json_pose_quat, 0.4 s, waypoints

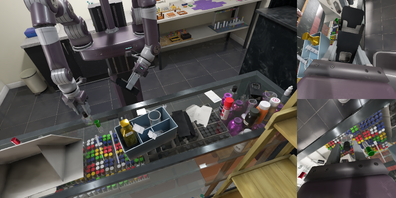R 458 -235 99, -1 0 -100, 35 94 -1, 40. L 414 17 153, 34 -72 -61, -88 0 -48, 55. Base. Camera 1073 14 682, -70 10 -70, 24 96 -11
{"right": {"position": [0.458, -0.235, 0.099], "rotation": [0.004, -0.178, -0.984, 0.003], "gripper": 0.040}, "left": {"position": [0.414, 0.017, 0.153], "rotation": [0.106, 0.565, -0.698, 0.427], "gripper": 0.055}, "base": [0.000, 0.000, 0.000]}

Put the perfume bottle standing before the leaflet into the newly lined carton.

{"right": {"position": [0.459, -0.235, 0.095], "rotation": [0.002, -0.178, -0.984, 0.003]}, "left": {"position": [0.413, 0.017, 0.153], "rotation": [0.103, 0.568, -0.696, 0.427], "gripper": 0.050}, "base": [0.000, 0.000, 0.001]}
